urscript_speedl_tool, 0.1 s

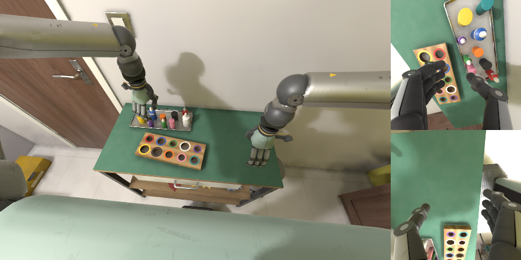R 236 551 269, 0 100 -1, -9 -1 -100, 105, tips 0 -62 145, 23 60 147, 0 60 147, -23 60 147. L -208 510 444, 2 100 0, 50 -1 87, 42, tips 0 30 145, 23 -29 147, 0 -29 146, -23 -29 147. Base. Head 5 56. Camera 1492, 0 83 56, 100 0 0

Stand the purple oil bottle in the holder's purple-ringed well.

speedl(in_tool([0.000, 0.000, 0.000, 0.00, 0.00, 0.00]), a=5) # right
rq_move(42) # right
set_thumb([0.000, 0.000, 0.000]) # right
set_index([0.000, 0.000, 0.000]) # right
set_middle([0.000, 0.000, 0.000]) # right
set_ring([0.000, 0.000, 0.000]) # right
speedl(in_tool([0.095, 0.023, 0.053, 0.02, -0.06, 0.33]), a=5) # left
rq_move(175) # left
set_thumb([0.000, -0.017, 0.000]) # left
set_index([0.000, 0.000, 0.000]) # left
set_middle([0.000, 0.010, 0.000]) # left
set_ring([0.000, 0.010, 0.000]) # left
set_base([0.000, 0.000, 0.00])
set_head([0.00, 0.00])
